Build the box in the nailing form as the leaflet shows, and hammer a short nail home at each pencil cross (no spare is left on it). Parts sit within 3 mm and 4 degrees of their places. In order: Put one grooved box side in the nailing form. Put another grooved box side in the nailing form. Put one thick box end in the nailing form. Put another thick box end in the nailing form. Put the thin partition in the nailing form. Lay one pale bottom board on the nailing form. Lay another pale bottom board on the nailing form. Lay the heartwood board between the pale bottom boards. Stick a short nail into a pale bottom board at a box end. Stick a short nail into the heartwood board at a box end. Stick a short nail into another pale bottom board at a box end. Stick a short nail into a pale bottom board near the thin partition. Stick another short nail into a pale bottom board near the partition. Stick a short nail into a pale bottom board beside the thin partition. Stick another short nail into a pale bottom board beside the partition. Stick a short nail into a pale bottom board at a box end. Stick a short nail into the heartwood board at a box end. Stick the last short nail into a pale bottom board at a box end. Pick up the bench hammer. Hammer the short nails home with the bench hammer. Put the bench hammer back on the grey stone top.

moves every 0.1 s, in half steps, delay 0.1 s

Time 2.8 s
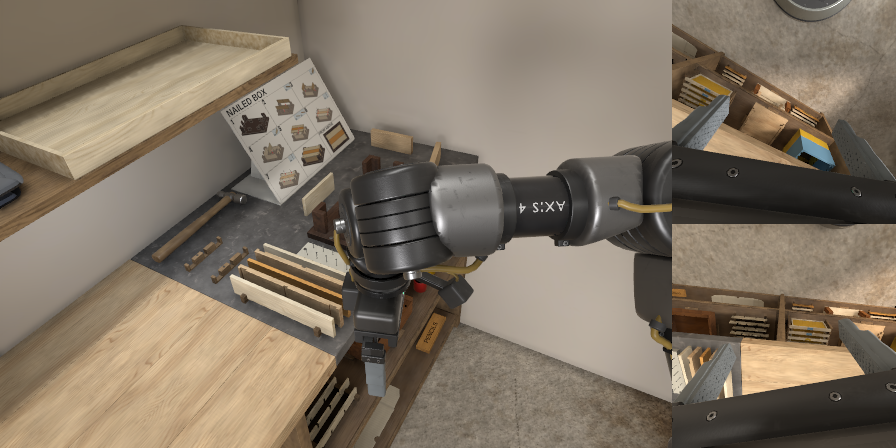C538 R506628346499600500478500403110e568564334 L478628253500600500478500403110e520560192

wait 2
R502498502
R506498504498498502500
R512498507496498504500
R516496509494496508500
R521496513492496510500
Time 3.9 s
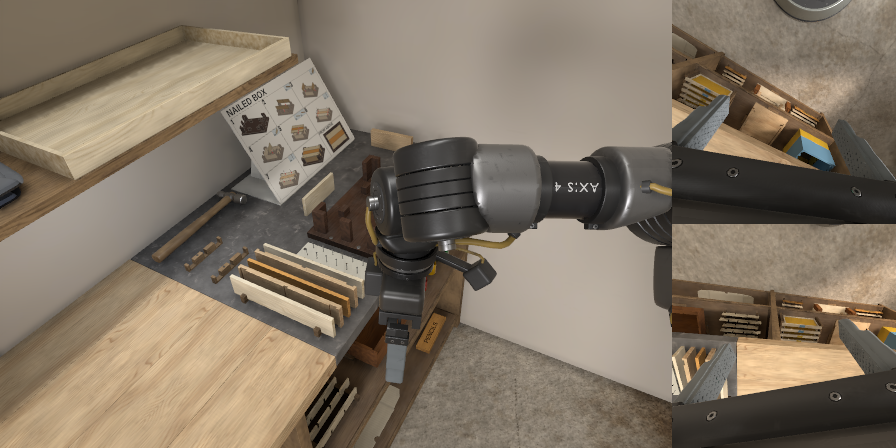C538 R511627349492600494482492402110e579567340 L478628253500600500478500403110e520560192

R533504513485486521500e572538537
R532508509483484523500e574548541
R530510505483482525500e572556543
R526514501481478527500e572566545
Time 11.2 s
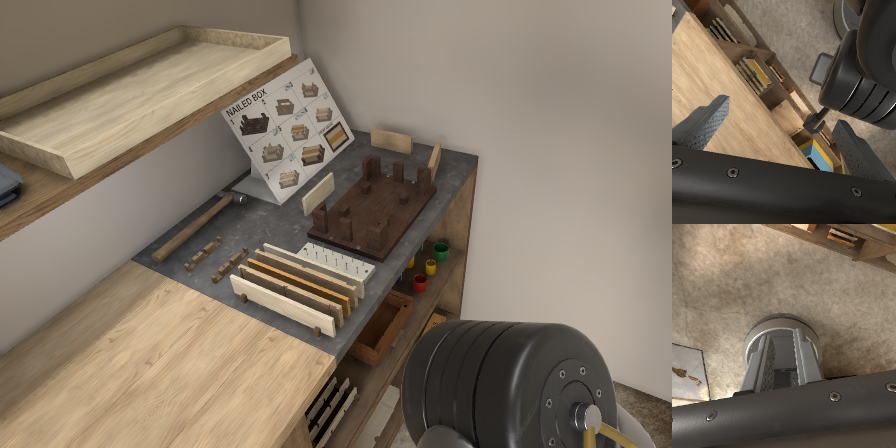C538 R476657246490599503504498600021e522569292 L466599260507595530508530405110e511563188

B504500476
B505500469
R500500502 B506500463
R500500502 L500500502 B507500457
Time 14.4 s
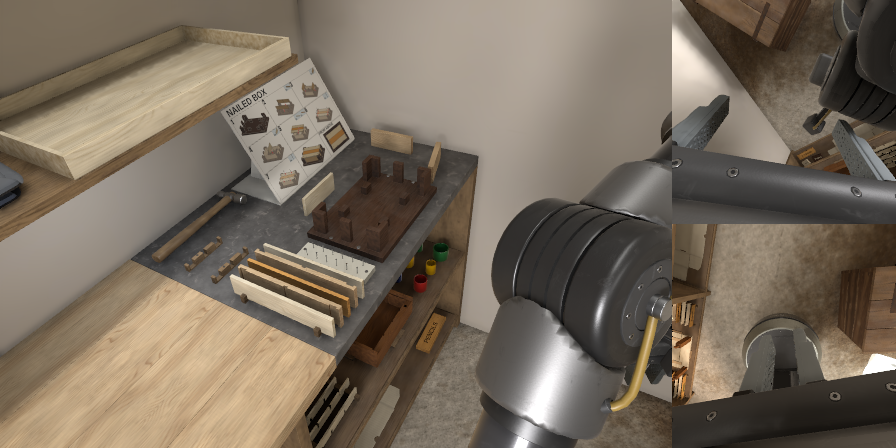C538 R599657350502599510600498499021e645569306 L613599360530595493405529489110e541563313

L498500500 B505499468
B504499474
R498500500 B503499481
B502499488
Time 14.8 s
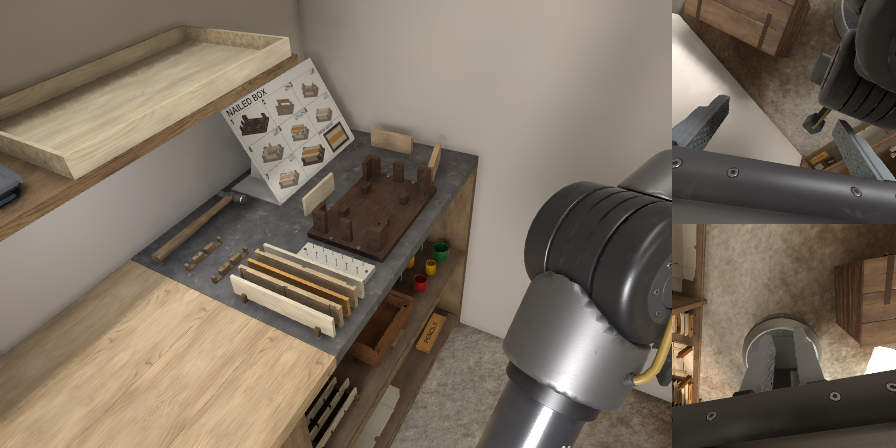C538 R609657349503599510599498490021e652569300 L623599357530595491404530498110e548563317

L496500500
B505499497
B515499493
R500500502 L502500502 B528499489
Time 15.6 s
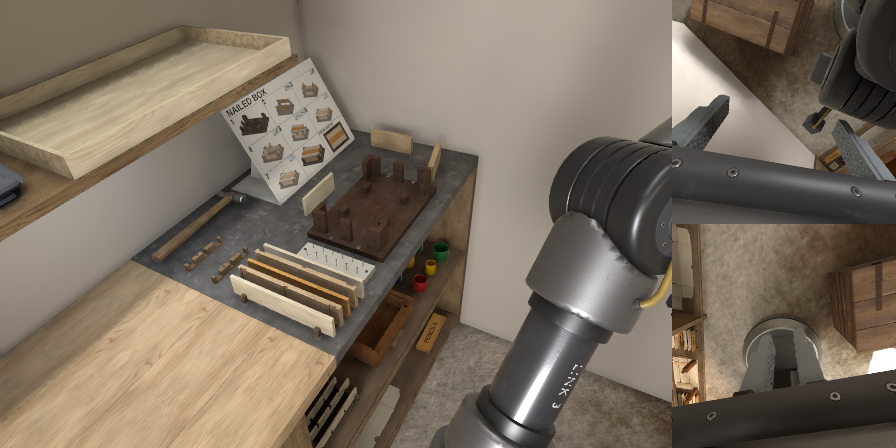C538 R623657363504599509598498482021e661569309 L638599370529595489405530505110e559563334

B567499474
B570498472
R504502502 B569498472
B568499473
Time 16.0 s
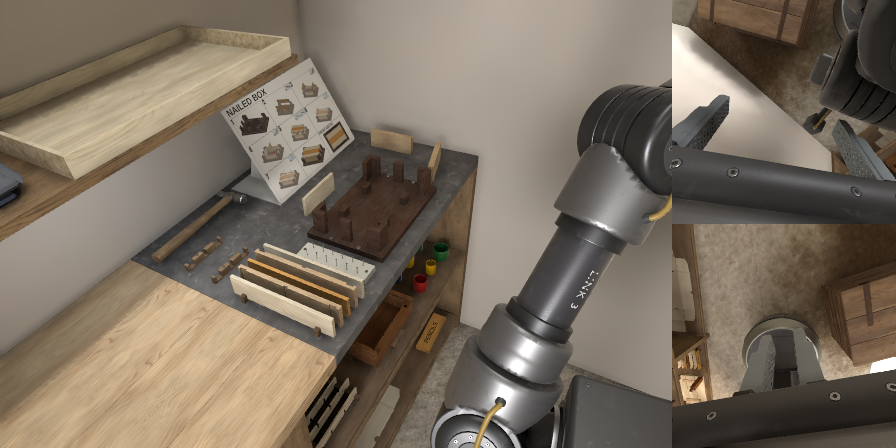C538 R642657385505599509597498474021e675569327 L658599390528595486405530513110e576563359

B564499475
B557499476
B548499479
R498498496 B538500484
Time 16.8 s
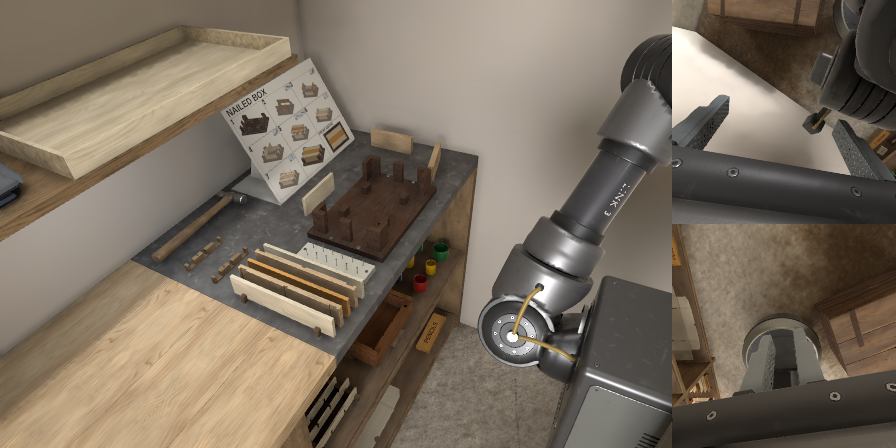C538 R669658410505600508594498465021e698569351 L685599414526595483407529522110e603563394

B505500511
B508500519
B511500527
R500502504 B515501536
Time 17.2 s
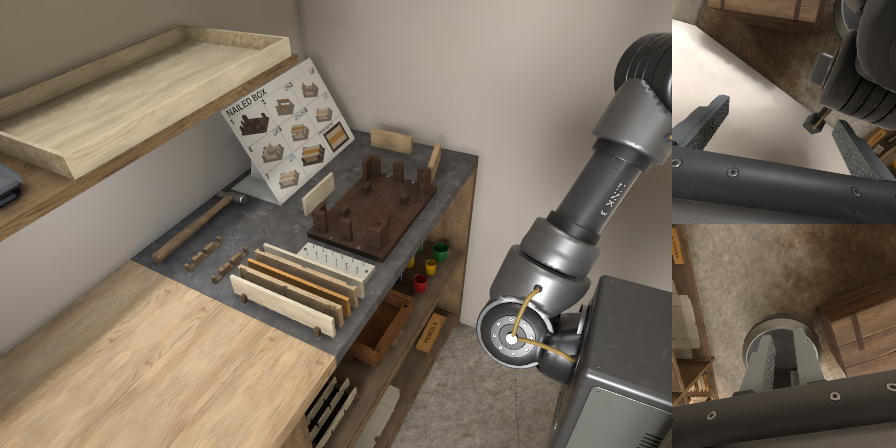C538 R666657414505599509595498469021e698569355 L682599419527595485406530519110e601563396

L496498502500498500500 B518501544
R496500502 B521501550
B523501555
B526502563
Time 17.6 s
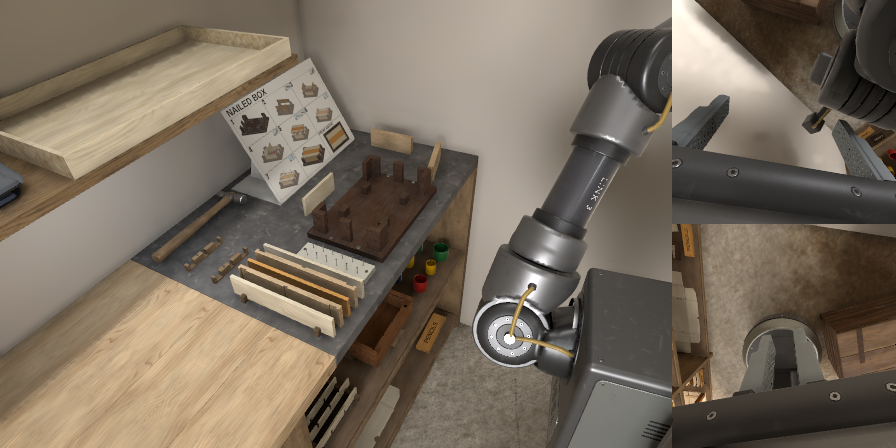C538 R657657428504599509598498481021e696569372 L672599435529595488405529506110e595563401

B528502569
B529502572
B531503576
L498500498 B534503581
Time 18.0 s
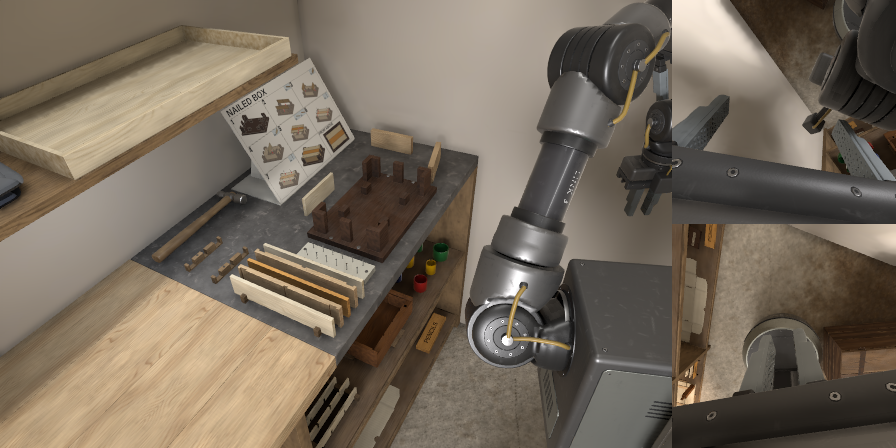C538 R639658447502599510600498500021e688569399 L652599457530595494405529487110e584563408

B535503582
B535503583
B536503587
R498498496 B538504589
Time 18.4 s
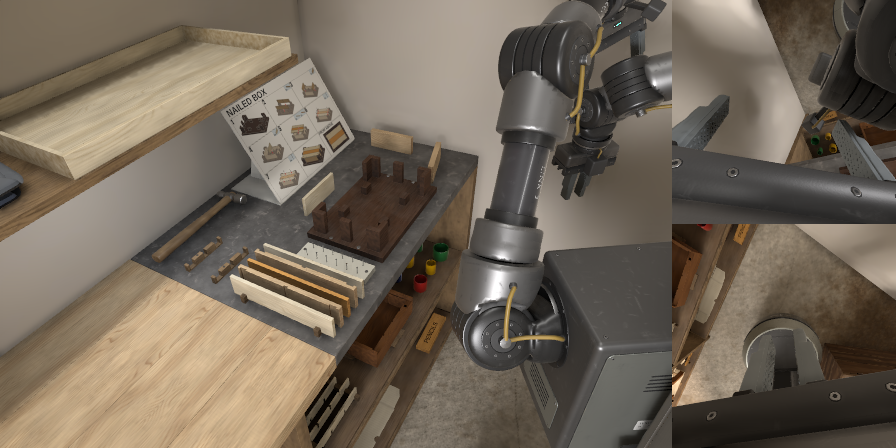C538 R613658465500600510597498524021e673569429 L623599478531595501411529465110e569563414

B537504588
B537504587
B537504586
B536503584
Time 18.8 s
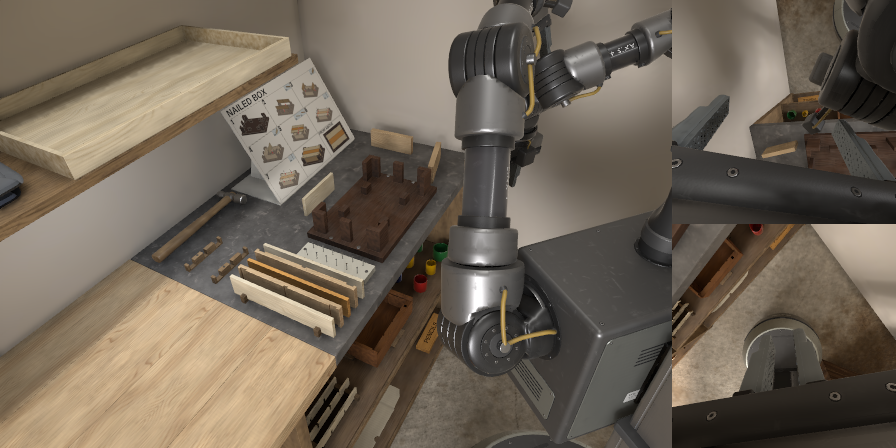C538 R584658475497600510589498546021e647569458 L592599490530595508422529445110e551563416

B535503581
B534503581
B533503578
B531503574
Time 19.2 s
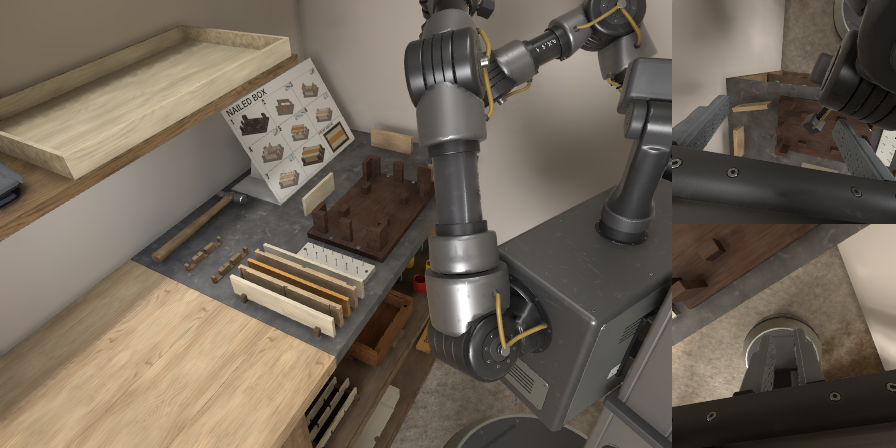C538 R549658480495600509574498568021e618569477 L552599496526595516439529427110e534563414

B529503569
B526502562
R504498500 B525502558
B522502551
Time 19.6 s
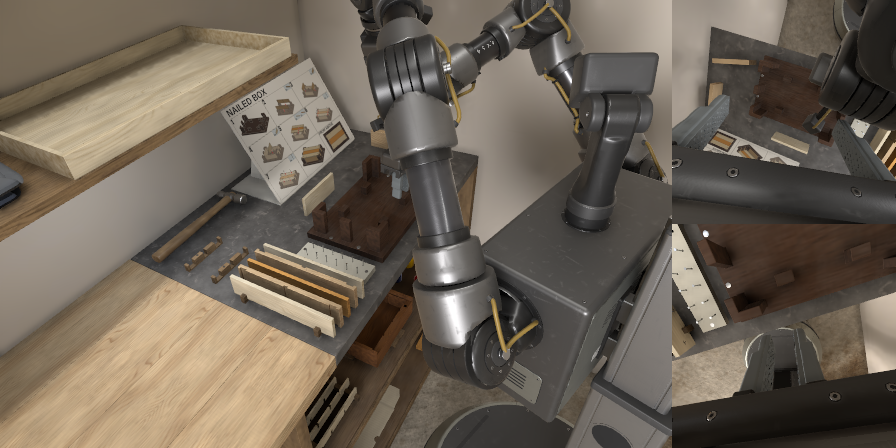C538 R523657476493599508559498581021e590569488 L523599493523595521454530416110e521563409

L502500502 B519502546
B517502540
B514501532
B511501526
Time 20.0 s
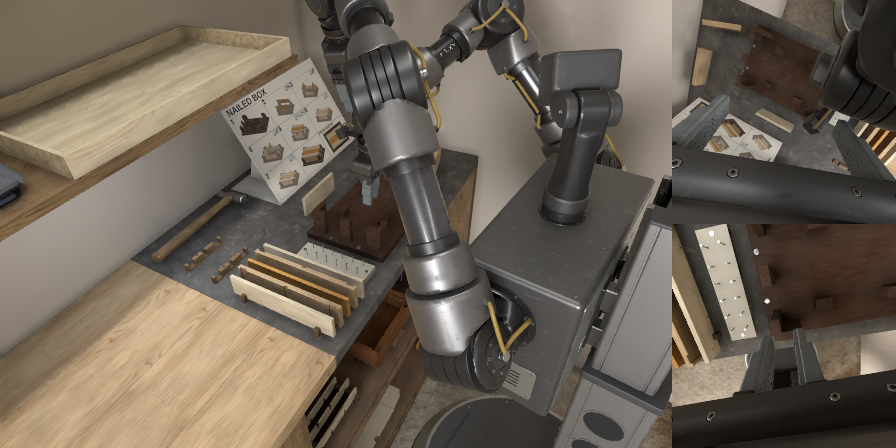C538 R506658472493599507548498588021e570569492 L504599488520595524466530411110e513563405

B507501519
R504498500 L504498500 B504501512
R504498500
hold
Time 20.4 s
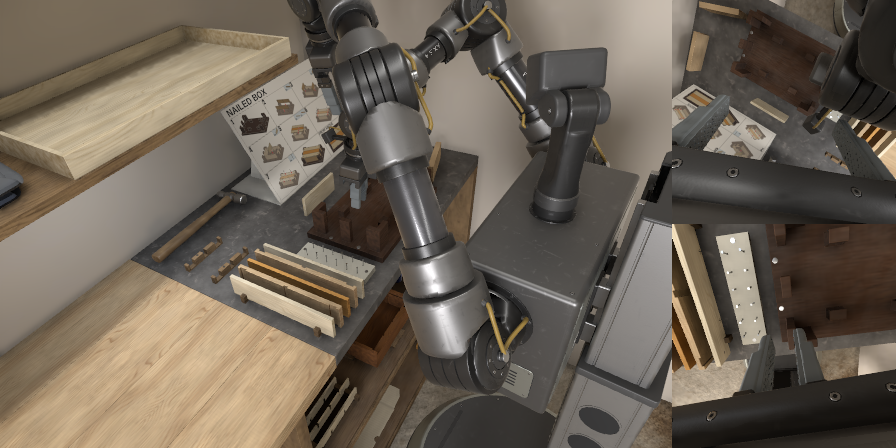C538 R501657470492600506544498590021e562569493 L498599487519595525469530409110e510563403

hold
hold
hold
L494478494500500500460 B500500500
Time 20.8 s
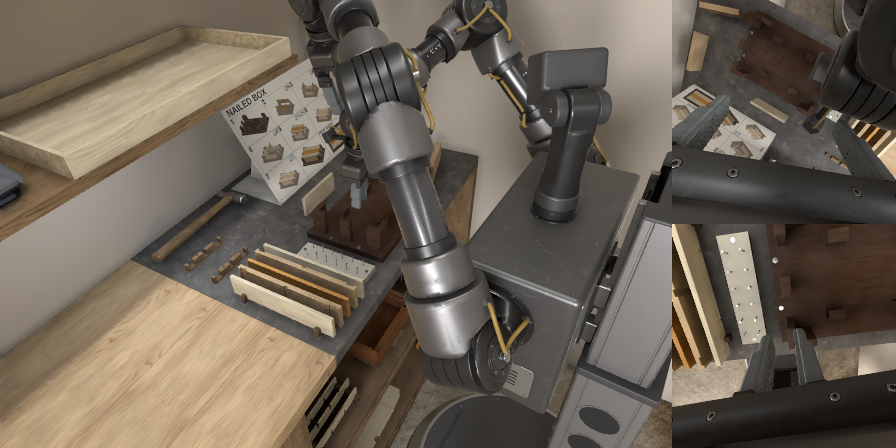C538 R501657470492599506544498590021e562569493 L498599486519595525470529409110e510563403

L486456491500498500460e504500500
L473432477498490500460e500498496
L458430464496480498460e492496490
L452458448492464496460e493486472
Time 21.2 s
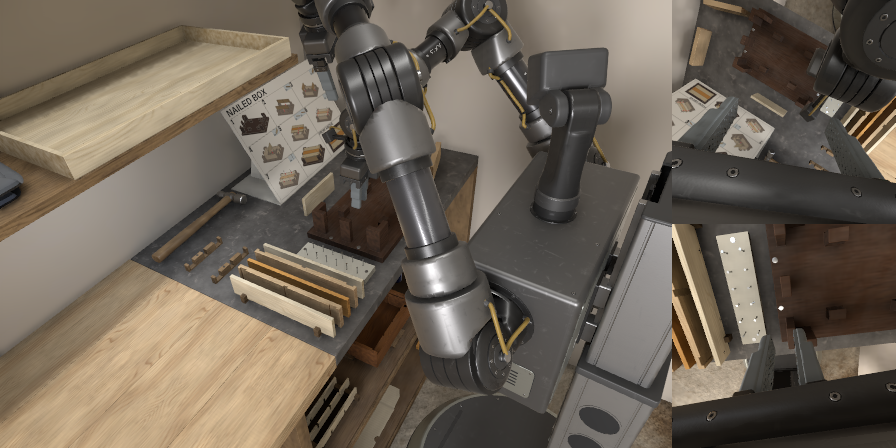C538 R501657470492599506544498590021e562569493 L495590484518595524473529408086e510563403

L451498442490450494460
L457526438488440497460
L457532436488438499471
L459534436490438498500
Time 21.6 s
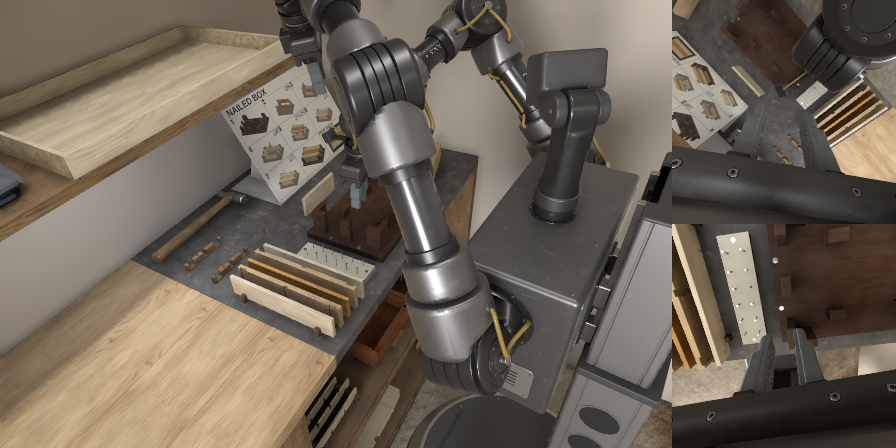C538 R501657470492599506544498590021e562569493 L486589473512596523506523403028e509559395

L459536436492438500500
L459538434492438502500
L459540434494438502500e490486452
L463542434496438502500e472494455
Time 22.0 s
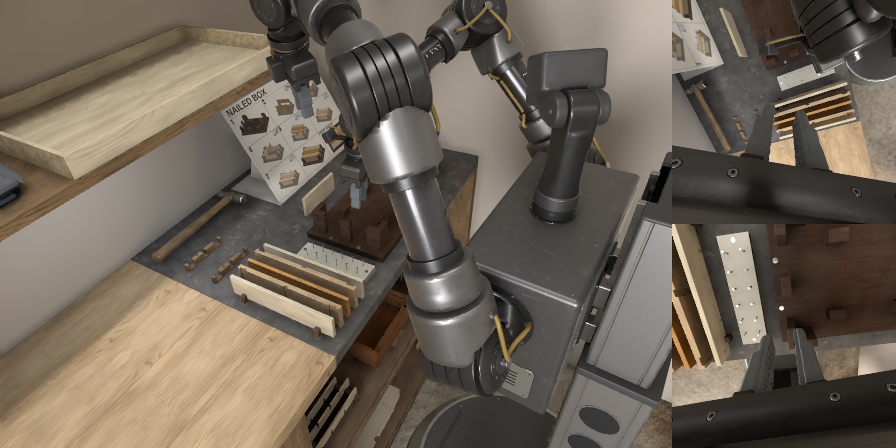C538 R501657470492599506544498590021e562569493 L478597460503598521545518413021e509554384

L461546434498438504500e452502454
L461548432498438504500e442506449
L461548430498438504500
L463550428500438504500
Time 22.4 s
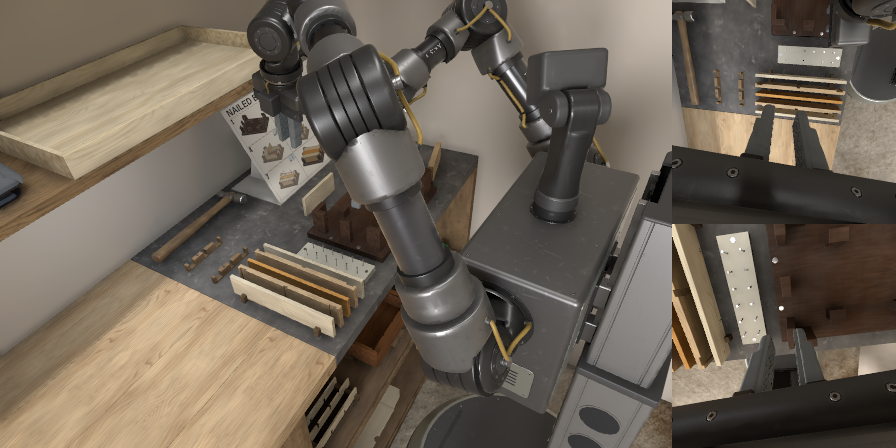C538 R501657470492599506544498590021e562569493 L470605447493598520577518439021e501554374

L465552427502438504500
L465552429506438504500
L467550431506442504500
Re491516516 L478534455504460502500
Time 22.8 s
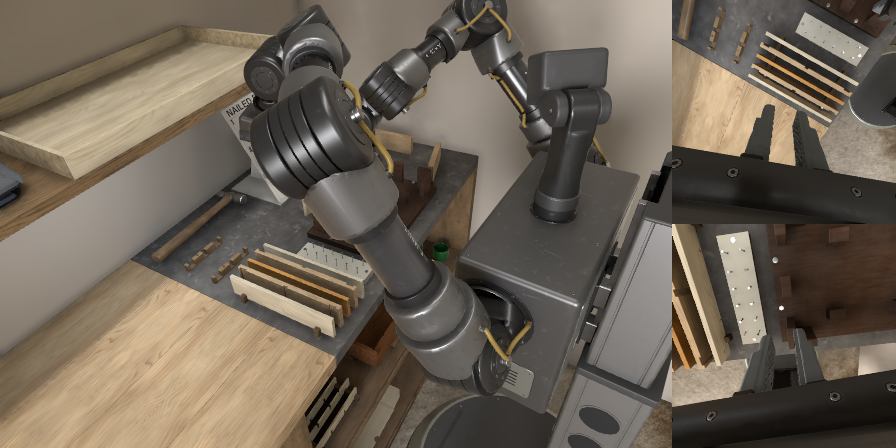C538 R501657470492599506544498590021e562569493 L463615433482597517594522475021e490557361

Re481532533 L491514480
Re474546543 L500502500
Re472548539
Re469550533 L500502498500500500500
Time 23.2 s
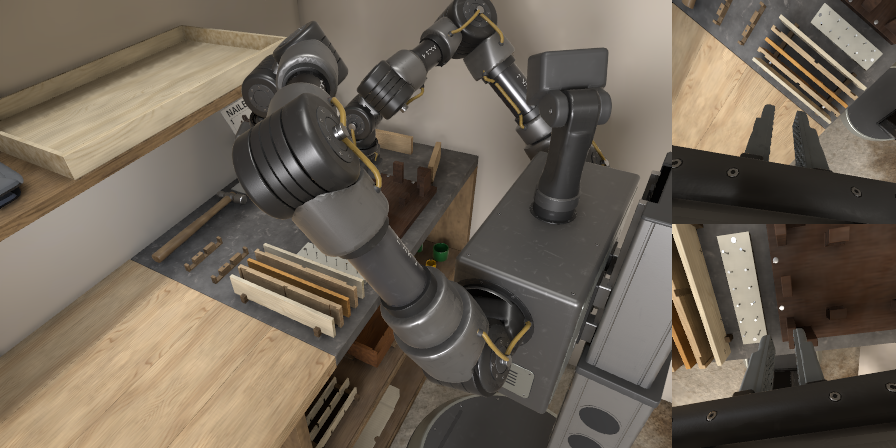C538 R501657470492599506544498590021e559574498 L462619429480597516597522488021e486559355

R487504489 L489518474504482502500
R473510477502502502500 L476538449508458502500
R452518460504504506500 L467556429510442502500
R436522447504506508500 L465560421512440499500
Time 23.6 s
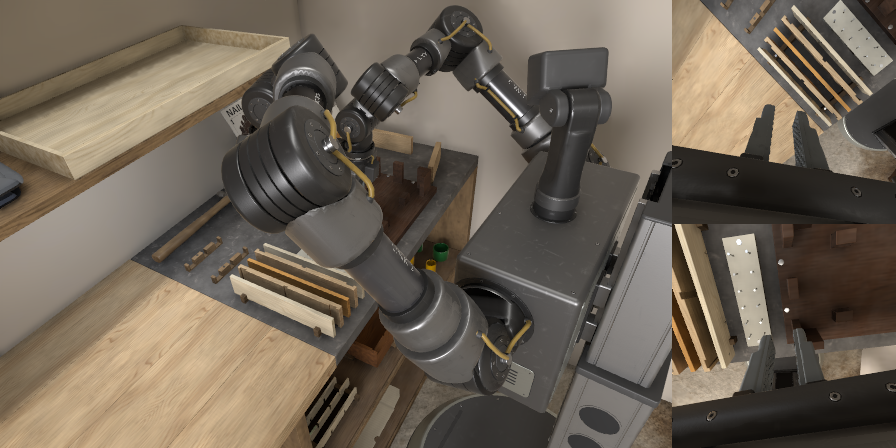C538 R498659468491599507545498589021e554581501 L459623423476596515597523505021e484561351

R425526439504506510500 L466562419514440499500e465534431
R423528437503506512500 L466562419516440499500e467538427
R423528437505506512500 L466562419518440497500e467544425
R423528439505508512500 L466564419520440495500e465552421
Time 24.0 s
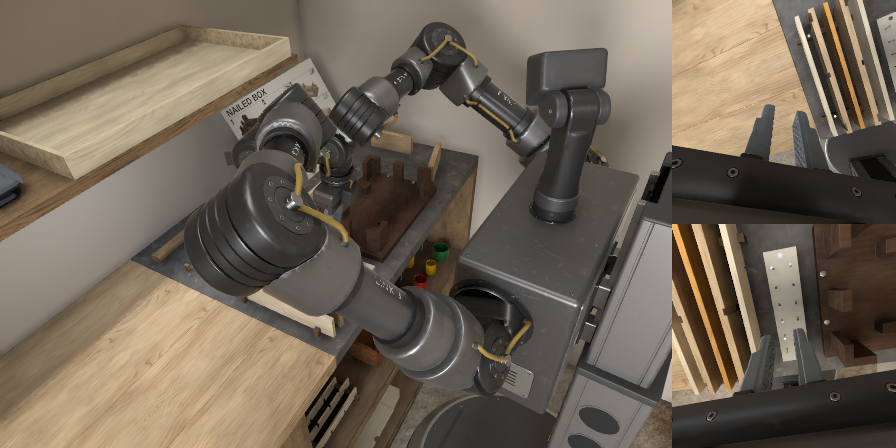C538 R484664456485598510548499587021e543585489 L452635408471595514587520545021e476567338

R421530441505508512500 L464568417522440491500e464562415
R426530445503506512500 L464566417524444489500e468572413
R444532458502504508500 L471558429522452489500e476570419
R471530477e475536475 L478544447516464491500
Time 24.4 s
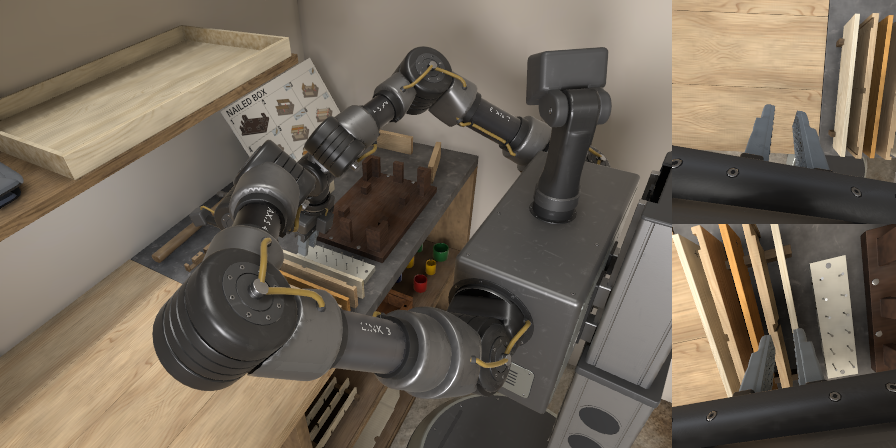C538 R470670445480597513553500585021e534590473 L445648392471594517564506577021e470579322

R492520494 L489524470510480496500
R500510502500500502500
L500500500
hold
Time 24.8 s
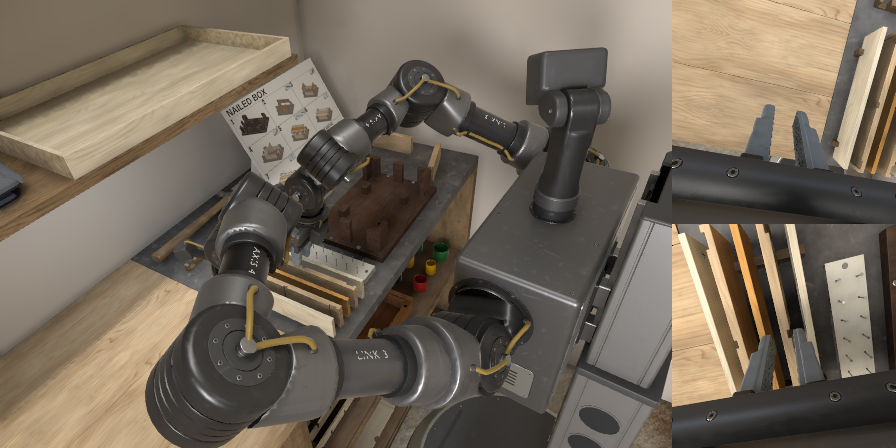C538 R467673443479597514553500585021e531595470 L443653387471594519554499584021e468587312

hold
R500508502
R500516502e500502502
R502528502e498506504
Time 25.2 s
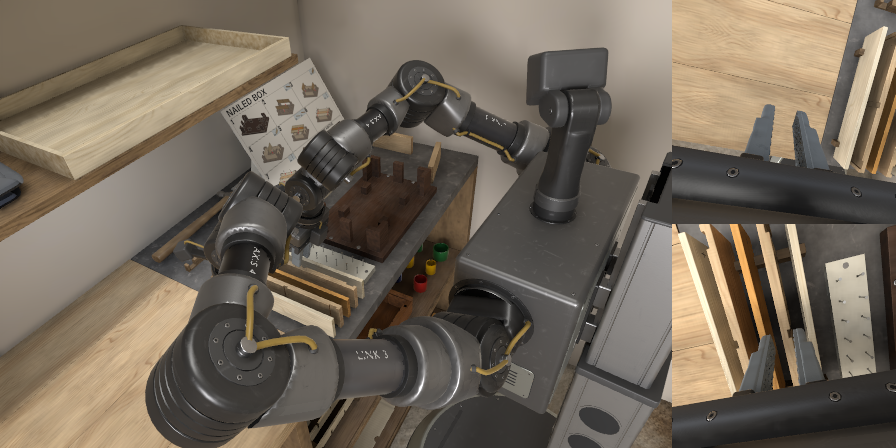C538 R467674443478597514553500585021e531595470 L443653386471594519554500584021e468587313

R502534500e496508502
R502540500e492516504
R500540500e492518504
R500534500
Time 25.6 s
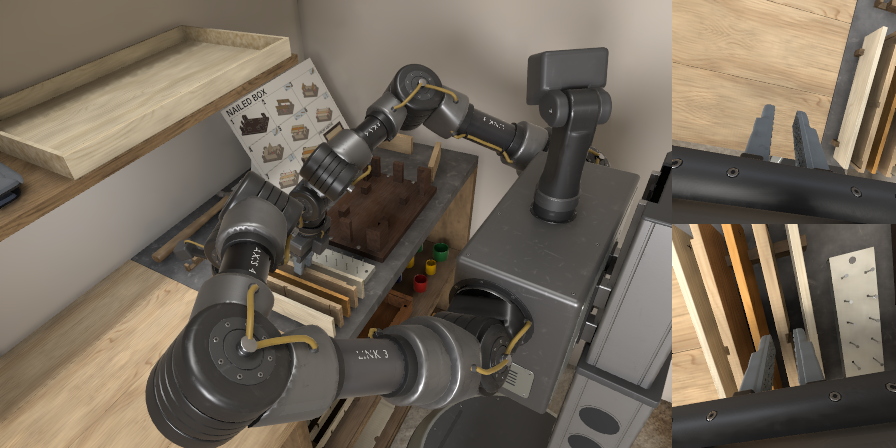C538 R467681443478597514553500585021e530597470 L443653386471594519554500584021e468587313

R500524500
R500512500
hold
hold
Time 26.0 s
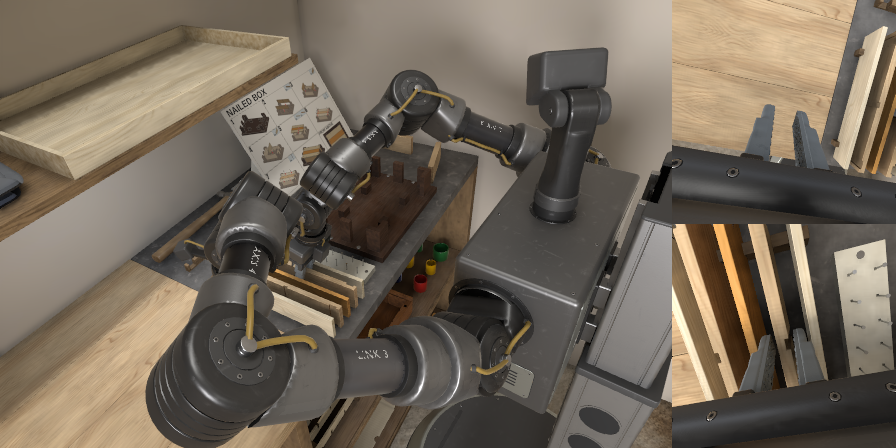C538 R467685443478597514553500585021e528600471 L443653386471594519554500584021e468587313

hold
hold
R502500500500500502479
hold
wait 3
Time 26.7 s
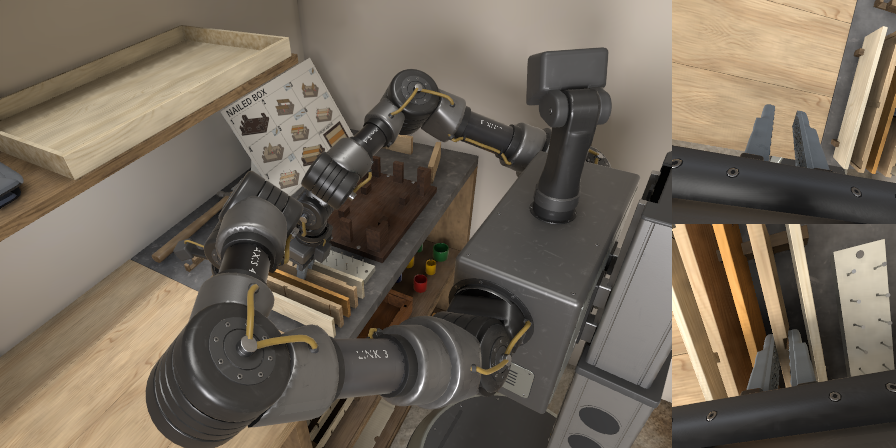C538 R468685443478596514553500585012e528600471 L443653386471594519554500584021e468587313

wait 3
R500480500
R500458500
R500430500
R504416504500502500500e520462495
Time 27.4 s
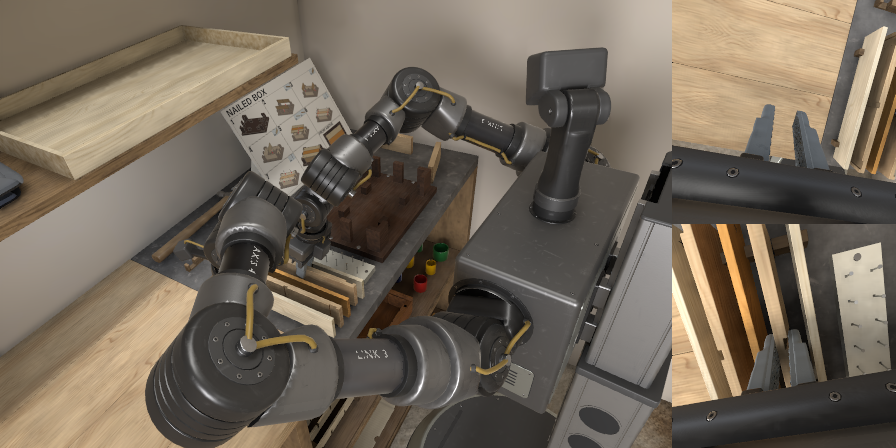C538 R467682443477596514553500585011e529598471 L443653386471594519554500584021e468587313

R525418523502512500500e532448505
R548436542506522500500e545434514
R565460559508530502500e549434522
R567474565508536502500e547444524
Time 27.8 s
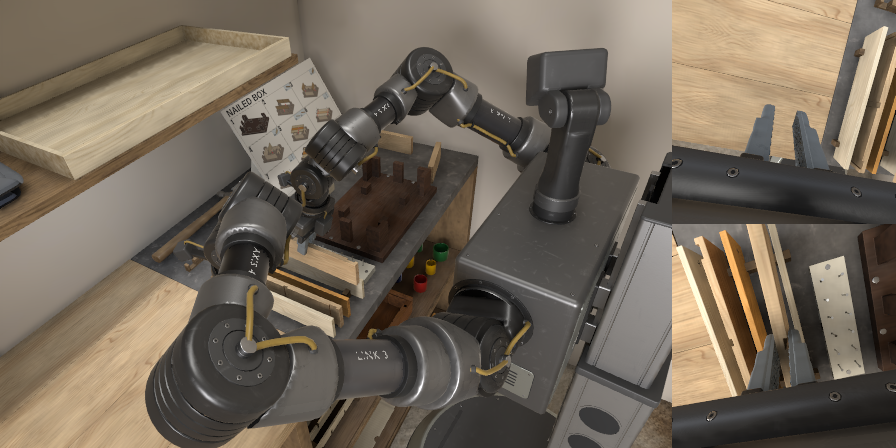C538 R472667447478596517559499581011e535588472 L443653386471594519554500584021e468587313

R561486563506540502500e539458522
R553490562504542502500e537462514
R545492558504542502500e529472517
R541492556504540502500e523484521
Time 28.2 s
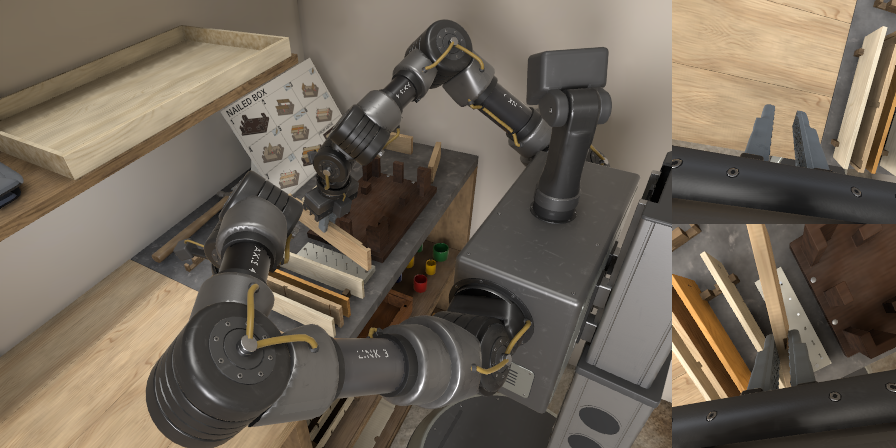C538 R483663459482595526578497563011e544579476 L443653386471594519554500584021e468587313

R536492554502540502500e521486519
R534494555500540504500e523482515
R530494555500542504500e521484515
R528496553500542504500e515492521
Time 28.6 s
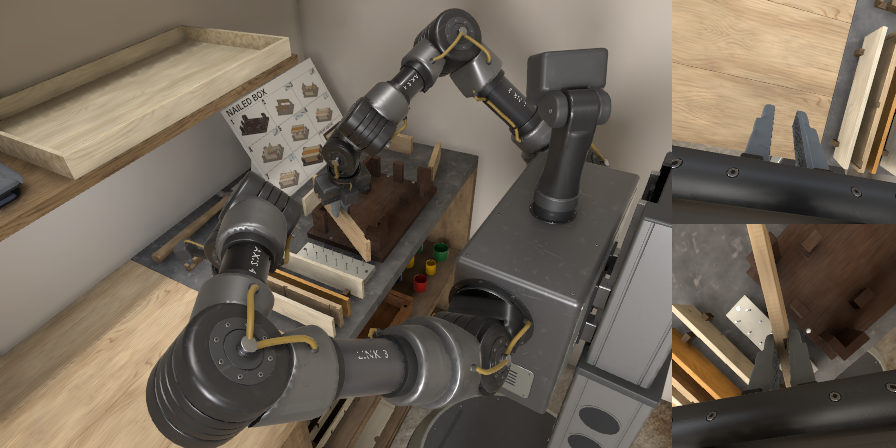C538 R490662470488594531592498540011e548575480 L443653386471594519554500584021e468587313

R522496555500540502500e513496517
R520496555498540502500e515492513
R518496555498540504500e513494515
R516496555498540504500
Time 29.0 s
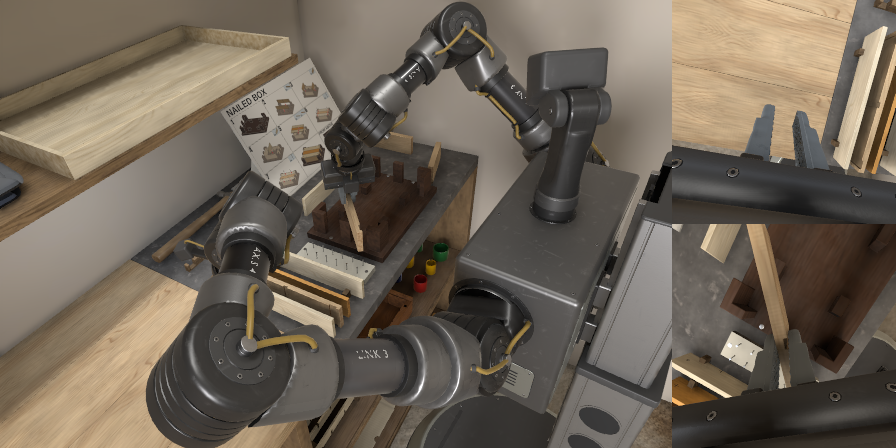C538 R495662481495594533599500513011e551574484 L443653386471594519554500584021e468587313

R513496558498540504500
R511496562496540502500
R507498564496540502500
R505498568494540502500
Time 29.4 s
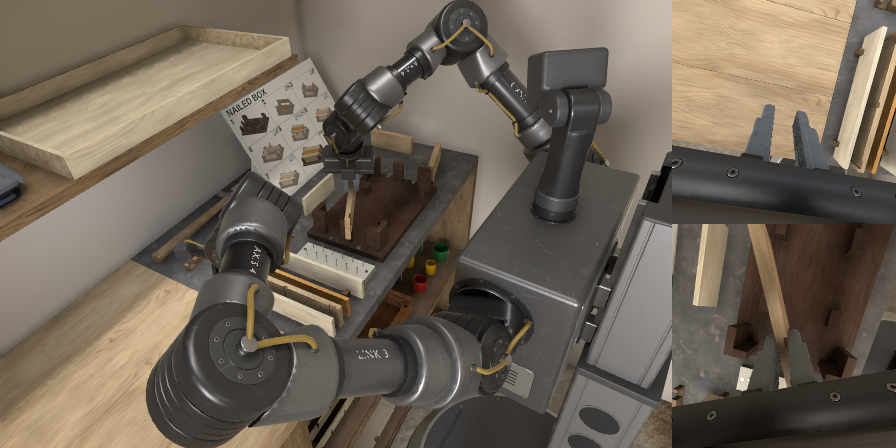C538 R498661492501595532599503486011e553574489 L443653386471594519554500584021e468587313

R499496574494540502500e499514524
R498496580492540500500e499510512
R490498589490538500500e488516511
R486502587490532500500
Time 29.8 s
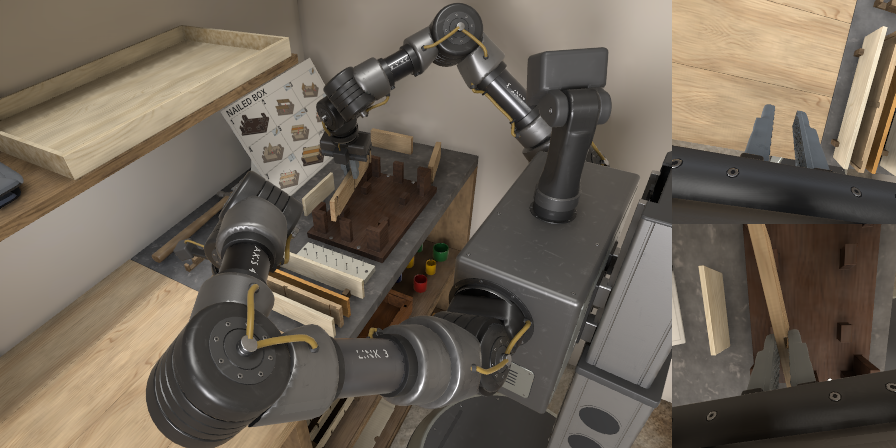C538 R498660506509596526592502460011e553577494 L443653386471594519554500584021e468587313

R489512561494520500500
R495520528
R500516504500502500500
hold
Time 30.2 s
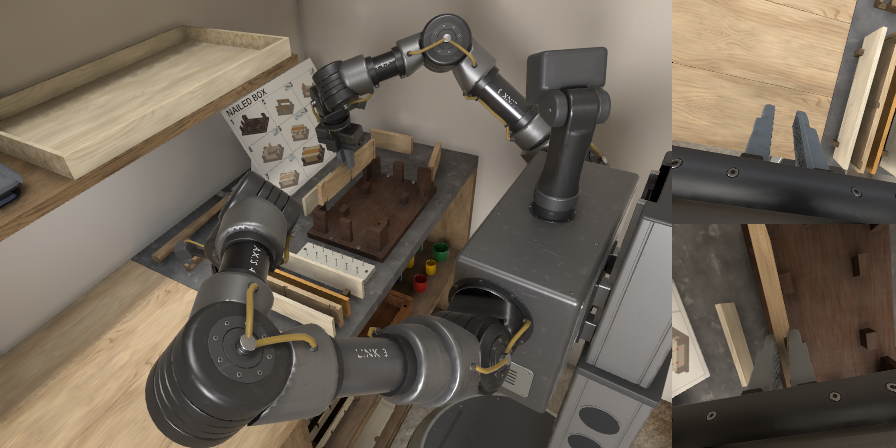C538 R496663518513597519584500446011e550582497 L443653387471594519554500584021e468587313

hold
hold
R498508502500498500500
R498514502
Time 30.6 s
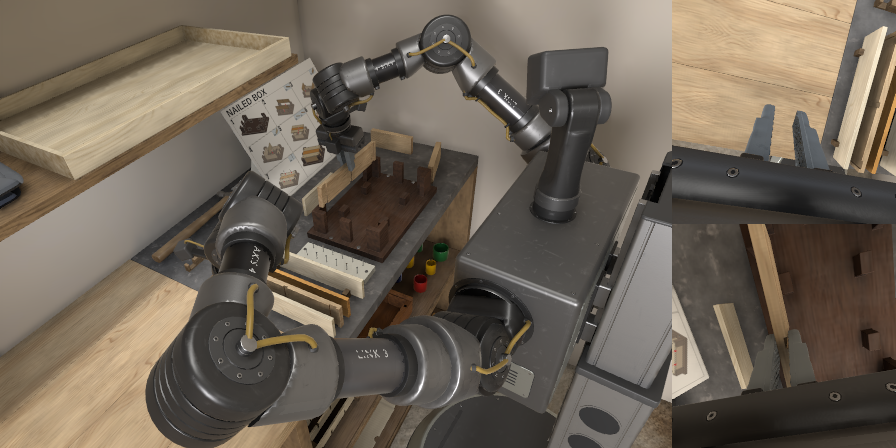C538 R496663518513597519584500446011e550582497 L443653386471594519554500584021e468587313

R500514504
R502506506
R504504506502500498500
R502504504504500498500
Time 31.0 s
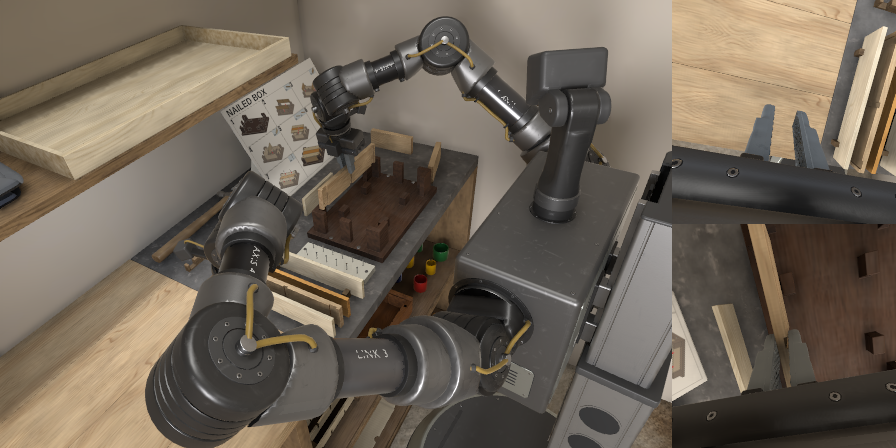C538 R496666519512597519585500447011e549584499 L443653386471594519554500584021e468587313

R498506500506500498500
R496508500504500498500
R498512500
R498512500
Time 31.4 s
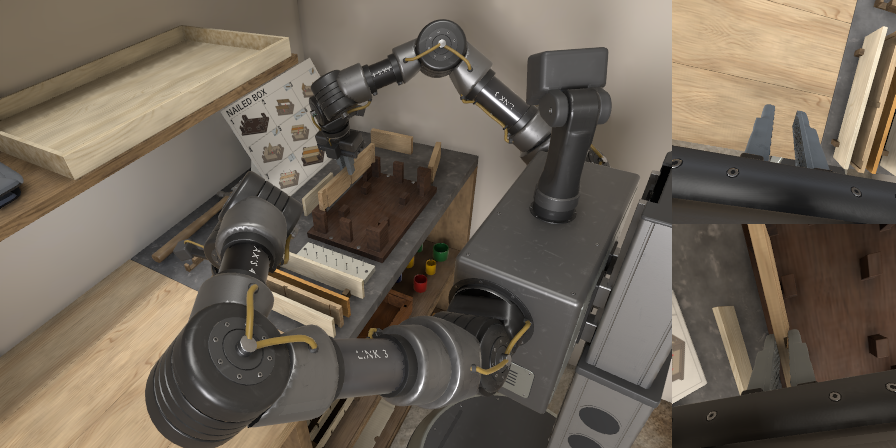C538 R496667519514597522585500447011e548584497 L443653386471594519554500584021e468587313

hold
R500502500
hold
hold
R500508500
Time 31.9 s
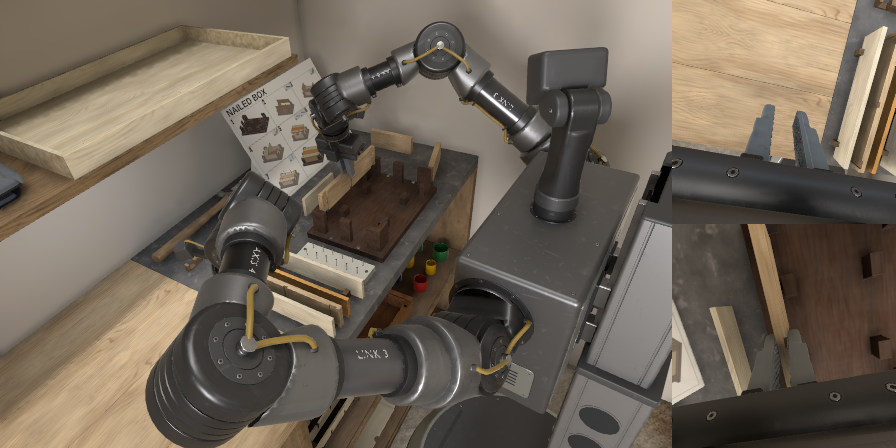C538 R495669519514597522585500447011e547585498 L443653386471594519554500584021e468587313

R498518500502500500500
R498530500
R498538500
R498546502
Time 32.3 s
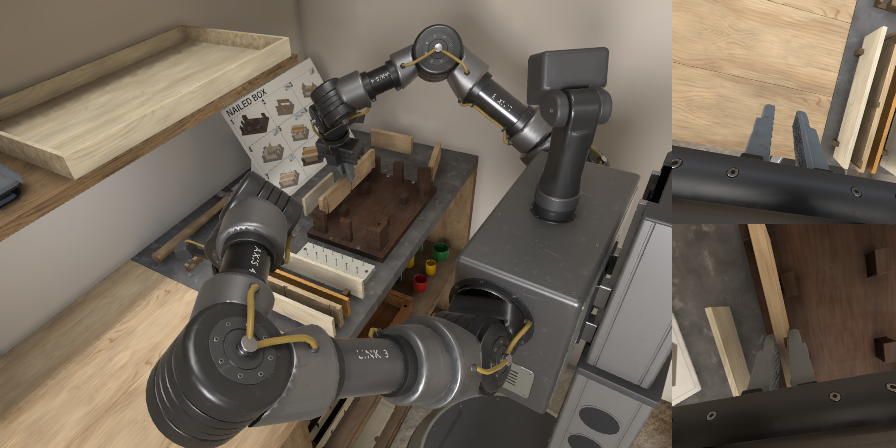C538 R495672519514596523585500447011e546587498 L443653386471594519554500584021e468587313

R500546502
R500536502
R498526500
R498516500
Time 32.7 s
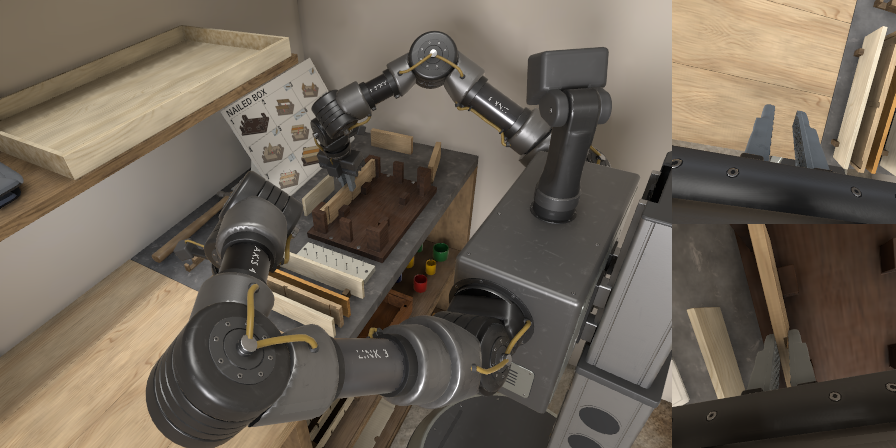C538 R495680519514596523585500447011e545591502 L443653386471594519554500584021e468587313

R498512500
hold
hold
R498502502
hold
